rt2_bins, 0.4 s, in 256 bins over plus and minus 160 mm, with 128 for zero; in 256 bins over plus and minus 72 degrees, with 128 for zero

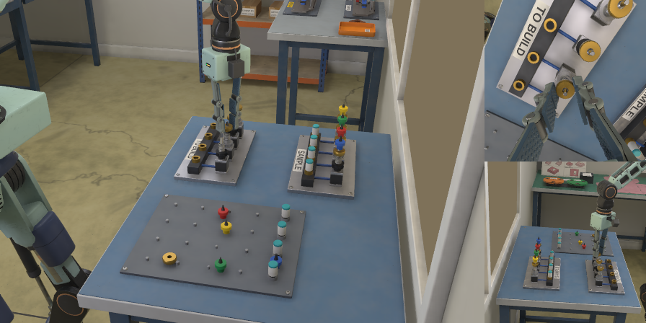R 467 333 100, 0 0 -100, 60 80 0, 25. Base. Camera 863 -750 673, -27 82 -51, 95 31 0

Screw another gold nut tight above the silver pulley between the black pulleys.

0 128 128 128 128 128 43 226 128 128 128
